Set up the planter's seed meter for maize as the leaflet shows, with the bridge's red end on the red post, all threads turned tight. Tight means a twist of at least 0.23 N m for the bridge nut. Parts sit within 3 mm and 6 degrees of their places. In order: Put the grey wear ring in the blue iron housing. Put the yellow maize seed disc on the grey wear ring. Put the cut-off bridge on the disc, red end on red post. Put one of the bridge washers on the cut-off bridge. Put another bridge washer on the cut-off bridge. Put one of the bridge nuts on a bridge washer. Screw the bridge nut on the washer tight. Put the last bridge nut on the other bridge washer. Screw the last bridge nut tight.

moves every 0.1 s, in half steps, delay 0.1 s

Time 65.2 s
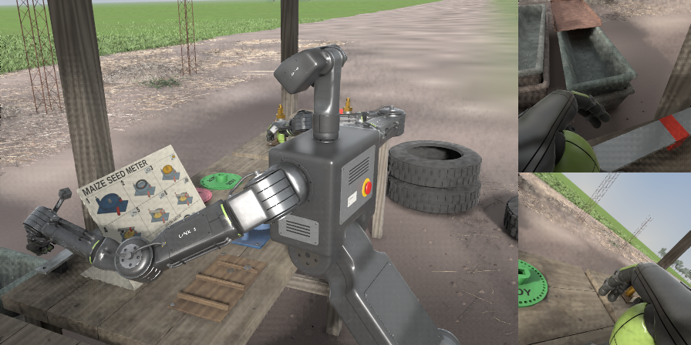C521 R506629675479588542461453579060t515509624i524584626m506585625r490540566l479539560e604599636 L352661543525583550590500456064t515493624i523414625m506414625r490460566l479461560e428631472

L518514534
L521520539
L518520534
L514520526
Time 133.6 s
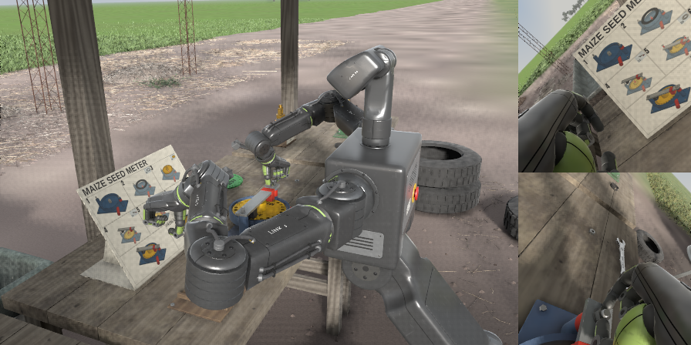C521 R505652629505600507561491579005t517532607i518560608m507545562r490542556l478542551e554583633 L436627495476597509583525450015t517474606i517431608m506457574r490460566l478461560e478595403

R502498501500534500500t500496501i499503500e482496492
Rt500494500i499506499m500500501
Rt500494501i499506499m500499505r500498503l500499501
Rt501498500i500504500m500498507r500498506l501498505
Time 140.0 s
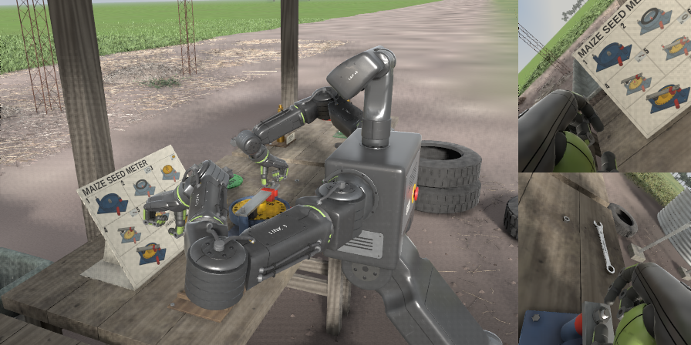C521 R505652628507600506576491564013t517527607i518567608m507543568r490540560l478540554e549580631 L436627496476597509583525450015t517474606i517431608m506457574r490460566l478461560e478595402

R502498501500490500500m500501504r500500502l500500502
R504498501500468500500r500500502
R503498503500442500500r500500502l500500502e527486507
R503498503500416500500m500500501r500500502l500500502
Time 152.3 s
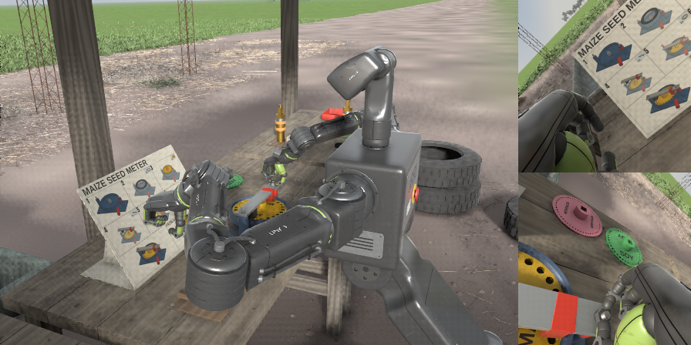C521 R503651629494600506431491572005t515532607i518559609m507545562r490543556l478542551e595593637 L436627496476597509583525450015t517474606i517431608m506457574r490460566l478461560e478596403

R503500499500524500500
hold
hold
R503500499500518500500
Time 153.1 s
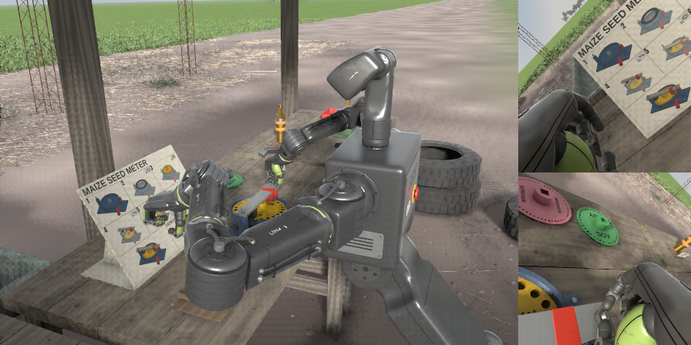C521 R504651629496600508459491591005t513532607i518560609m507545562r490543556l478542551e582589638 L436627496476597509583525450015t517474606i517431608m506457574r490460566l478461560e478595403

R504500499500510500500
Rt510520487i504480486
hold
R504500499500504500500
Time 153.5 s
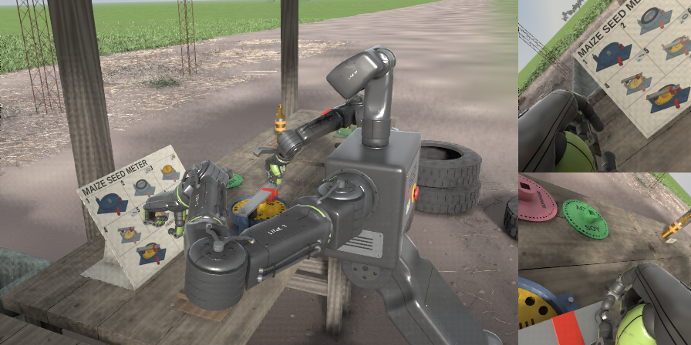C521 R503651629497600509468491594005t512532607i519560610m507545562r490543556l478542551e578588638 L436627496476597509583525450015t517474606i517431608m506457574r490460566l478461560e478595403

R504502499500510500500
R503502499500518500500
R503502499498522499500t511520487
R504502499498522499500
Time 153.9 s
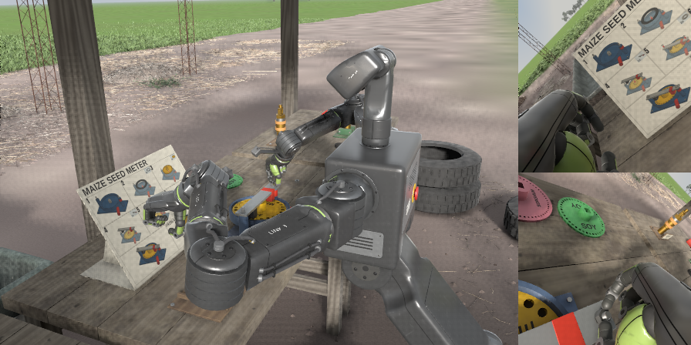C521 R503651629497600509474491596005t513532608i519560610m507545562r490543556l478542551e576588638 L436627495476597509583525450015t517474606i517431608m506457574r490460566l478461560e478595403

hold
R504502499500506500500
hold
hold
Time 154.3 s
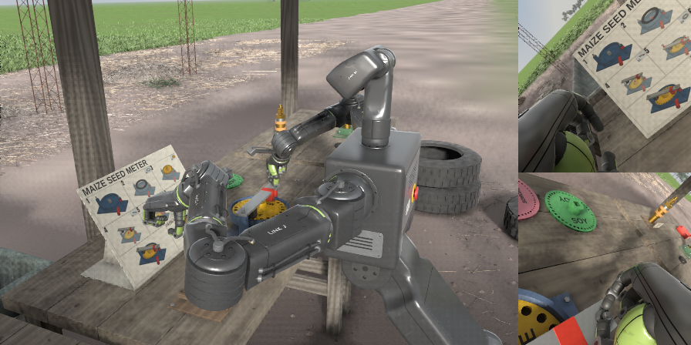C521 R503651629498600509483491598006t516532607i519560610m507545562r490543556l478542551e573587638 L436627495476597509583525450015t517474606i517431608m506457574r490460566l478461560e478595403

Rt507516492i503483490
Rt502506497i500494497
Rt500499500i501501500
Rt500497500i501503500
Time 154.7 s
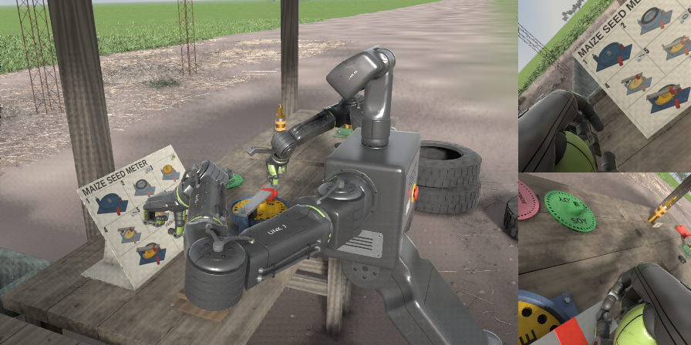C521 R503651629498600509484491598006t516531608i518560610m507545562r490543556l478542551e572587638 L436627496476597509583525450015t517474606i517431608m506457574r490460566l478461560e478595403

Rt499495500i500506500
Rt500493501i499508499m500499505r500498504l501498502
Rt501498499i499505498m500498507r500499504l500499503
Rt501501499i499501499m500499508r500498507l501498506
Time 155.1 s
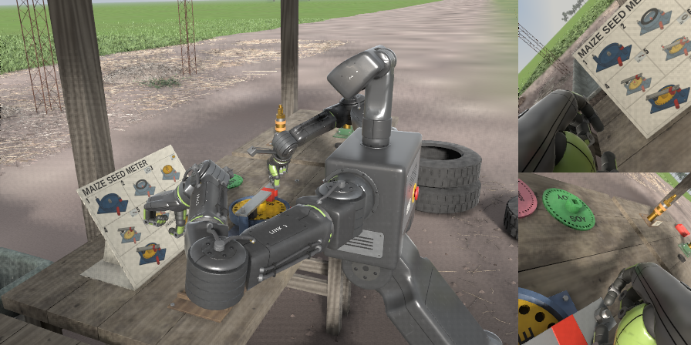C521 R504651629499600509484491598015t516525608i518568609m507544565r490541558l479541552e573587638 L437627496476597509583526450015t517474606i517431608m506457574r490460566l478461560e478595403

Rt501502499m499500506
Rm499500504r500500504l500500502
Ri500499500m500500503r500500502l500500502
Rr500500502
hold
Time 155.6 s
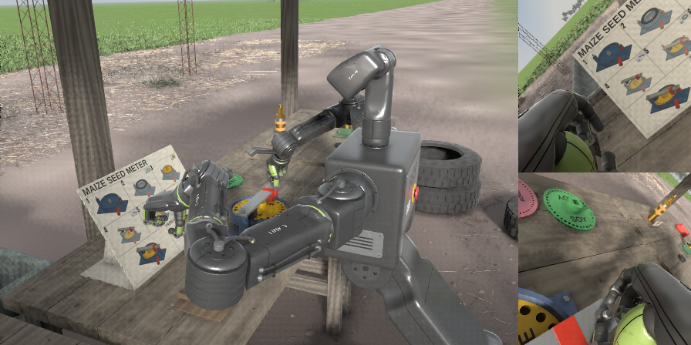C521 R504651629499600509484491598013t517527607i517567608m506543574r490540564l479539558e572587638 L436627496476597509583525450015t517474606i517431608m506457574r490460566l478461560e478595403

R502494501t500498500i500502500r500500501l500500501
R496476507501502503500
R485462518501506504500
R466480539502512511500e492490499
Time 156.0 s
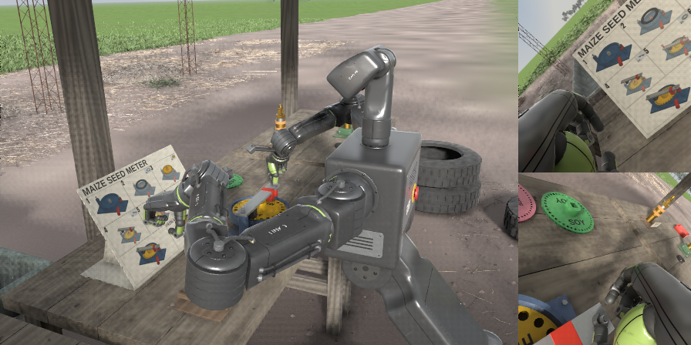C521 R503648630497600509485491598015t517526607i517569608m506543574r490540566l478539559e573587638 L436627496476597509583525450015t517474606i517431608m506457574r490460566l478461560e478595403

R450506561504518518500e478498497
R447518577509520522500
R454518586513522523500
R462514588515522524500
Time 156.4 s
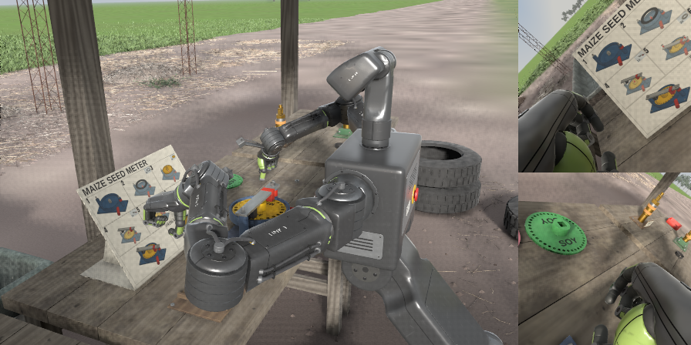C521 R492650644486598515500485599016t517525607i517569608m506543574r490540566l478539559e569587637 L436627496476597509583525450015t517474606i517431608m506457574r490460566l478461560e478596403

R472514588518522523500
R488514585518522523500e485514499
R507516580514522520500
R533518579502524507500
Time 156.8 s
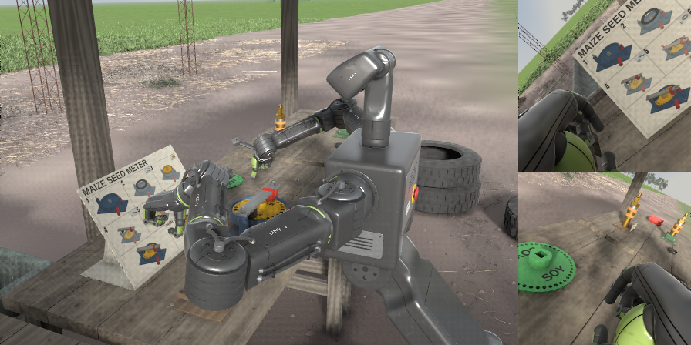C521 R486653664474592529519476595016t517525607i517569608m506543574r490540566l478539559e565590637 L436627496476597509583526450015t517474606i517431608m506457574r490460566l478461560e478596403

R558522572489524496500
R576522564485524493500
R585522556486524491500e537506504
R588522553484522490500e539502503
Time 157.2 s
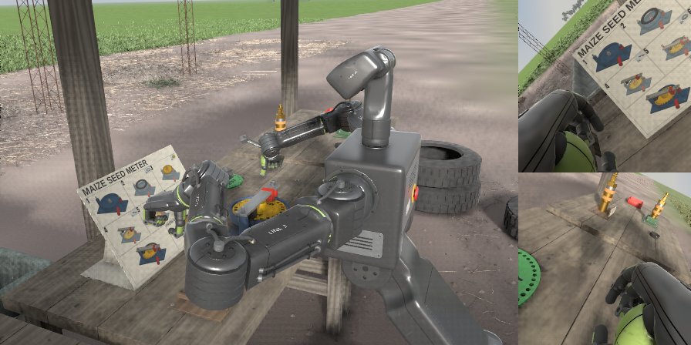C521 R499658679481595527536481591016t517525607i517569608m506543574r490540566l478539559e571593638 L436627496476597509583525450015t517474606i517431608m506457574r490460566l478461560e478596402

R586520550484522490500e535502501
R585524550486522491500
R579528548486522491500
R572532543482520492500
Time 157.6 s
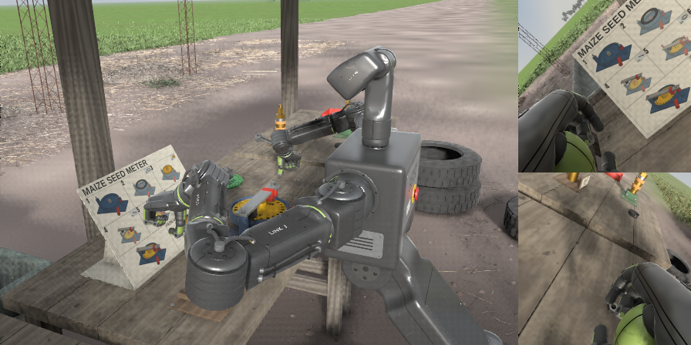C521 R518664690492598518550489586016t517525607i517569608m506543574r490540566l478539559e578594638 L437627496476597509583525450015t517474606i517431608m506457574r490460566l478461560e478596403

R565536539477518492500
R552532532479516493500
R538526525483512494500
R523514514491506495500
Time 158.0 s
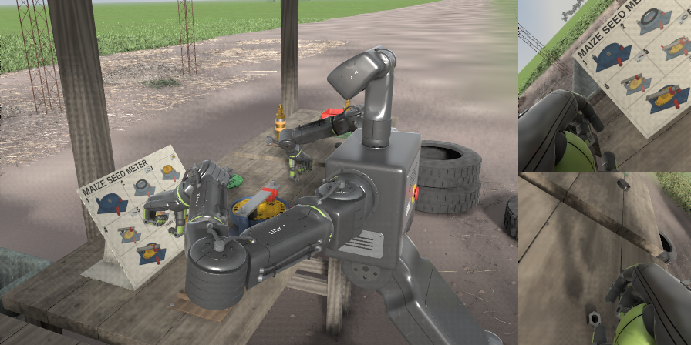C521 R531672698498600503560499580016t517525607i517569608m506543574r490540566l478539559e579597639 L437627496476597509583525450015t517474606i517431608m506457574r490460566l478461560e478596403

hold
R501498496500500500500
R501496496
R499498497
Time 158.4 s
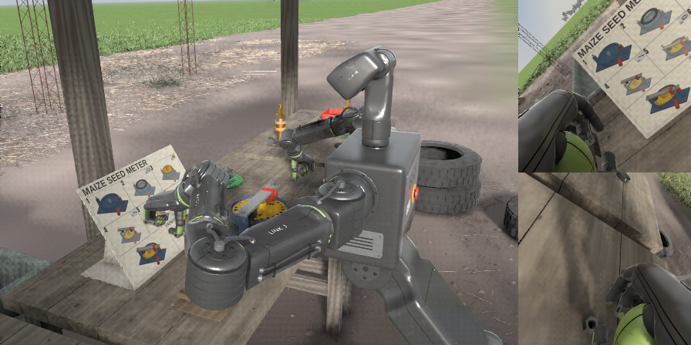C521 R533673699500600500561500579016t517525607i517569608m506543574r490540566l478539559e577598639 L437627496476597509583525450015t517474606i517431608m506457574r490460566l478461560e478596403

R492506493500496500500
R484514486500494500500
R487518489
R496518494
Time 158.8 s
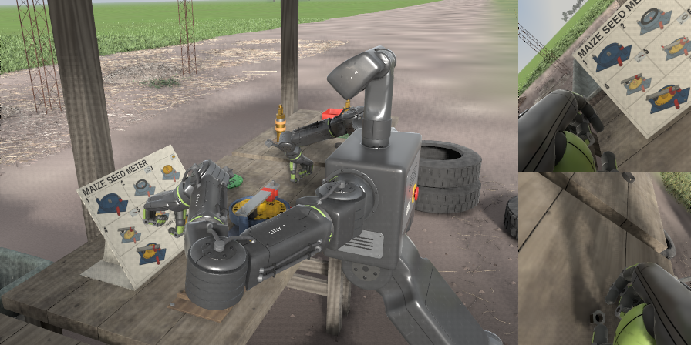C521 R531676697500600500559500581016t517525607i517569608m506543574r490540566l478539559e576598639 L436627496476597509583525450015t517474606i517431608m506457574r490460566l478461560e478596403

R501510496
hold
R501500498
Rt500505500i500495500
hold
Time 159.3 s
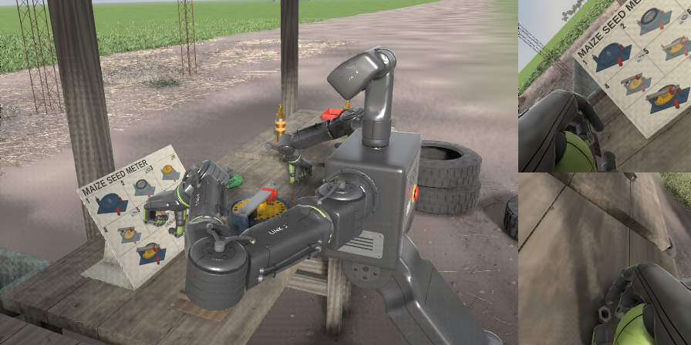C521 R530678697500600500559500580015t517525607i517569608m506543574r490540566l478539559e575599638 L437627496476597509583525450015t517474606i517431608m506457574r490460566l478461560e478596403

Ri500495500
Ri501495501
hold
Rt500502500i500495501
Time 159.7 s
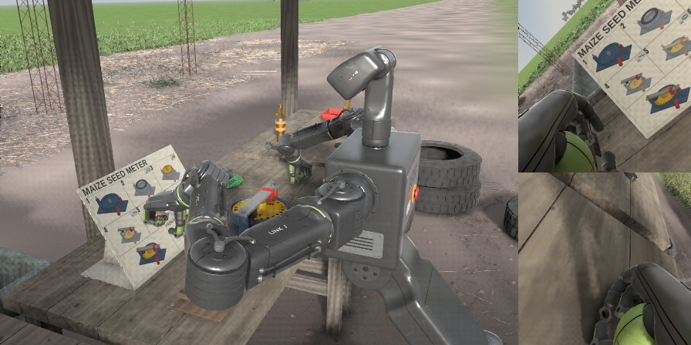C521 R530678697500600500559500580008t517530607i518563608m507543574r490540566l478539559e575599638 L436627496476597509583525450015t517474606i517431608m506457574r490460566l478461560e478596403

Rt500503500i500495500
Rt501500499i500499499
Rt501502498i501498498m500500499r500500499l501500499
Rt501505497i501496497m500500497r500500497l501500497
